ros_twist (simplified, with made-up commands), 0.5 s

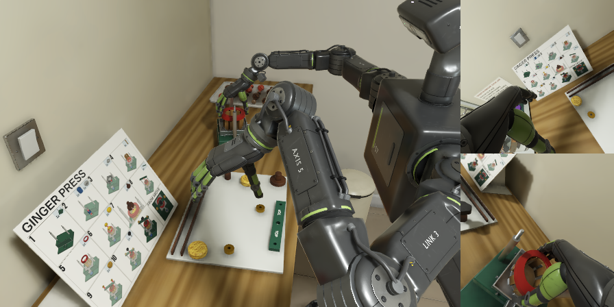R 509 -516 135, 1 2 -100, 96 28 1, 92, tips 15 -5 125, 21 103 125, 4 102 125, -12 98 122, -28 98 105. L 449 195 307, 0 0 -100, -100 0 0, 96, tips 15 12 123, 21 -106 124, 4 -106 125, -13 -107 122, -28 -104 102. Base. Camera 385 726 736, 9 -84 -54, -99 -11 -1

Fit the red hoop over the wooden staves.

right_twist: {linear: {x: 0.000, y: -0.003, z: 0.000}, angular: {x: 0.00, y: 0.00, z: 0.00}}
right_gripper: {position: 0.079}
right_thumb: {thumb_x: -0.001, thumb_y: -0.020, thumb_z: -0.003}
right_index: {index_x: 0.001, index_y: 0.010, index_z: -0.003}
right_middle: {middle_x: -0.001, middle_y: 0.011, middle_z: -0.001}
right_ring: {ring_x: 0.000, ring_y: 0.000, ring_z: 0.000}
right_little: {little_x: 0.000, little_y: 0.000, little_z: 0.000}
left_twist: {linear: {x: 0.000, y: 0.000, z: 0.000}, angular: {x: 0.00, y: 0.00, z: 0.00}}
left_gripper: {position: 0.096}
left_thumb: {thumb_x: 0.000, thumb_y: 0.000, thumb_z: 0.000}
left_index: {index_x: 0.000, index_y: 0.000, index_z: 0.000}
left_middle: {middle_x: 0.000, middle_y: 0.000, middle_z: 0.000}
left_ring: {ring_x: 0.000, ring_y: 0.000, ring_z: 0.000}
left_little: {little_x: 0.000, little_y: 0.000, little_z: 0.000}
cmd_vel: {linear: {x: 0.000, y: 0.000}, angular: {z: 0.000}}
